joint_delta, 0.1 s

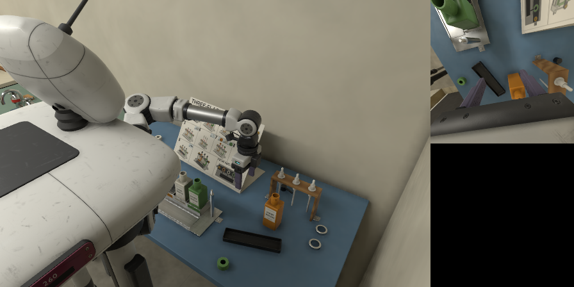R joints -48 109 82 120 69 88 18, 630 -107 187, 0 1 -100, 100 -2 0, 74. Torso joints 628. Base. Camera -49 -482 852, 67 49 -56, 59 -81 -1

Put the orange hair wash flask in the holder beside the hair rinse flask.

R599476511442525519459500 T499 B500500500
